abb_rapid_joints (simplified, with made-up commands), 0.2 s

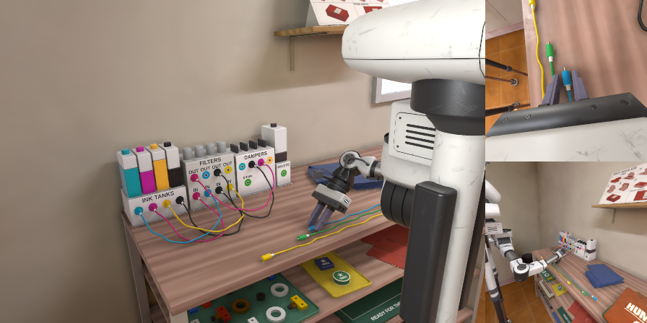R joints 87 72 -91 106 -67 82 -74, 643 -115 16, 0 67 -74, 100 0 0, 23. Torso joints 619. Base. Camera -79 507 532, 84 -45 -31, -49 -87 -6
MoveAbsJ [87.5,72.0,-90.8,105.6,-67.5,81.7,-73.9], v10, fine, tool0;
g_MoveTo 23.2;
Set_torso [619.3];
Set_base [0.0,0.0,0.0];

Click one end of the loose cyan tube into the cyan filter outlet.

g_MoveTo 0.2;
Set_base [0.1,0.0,0.0];
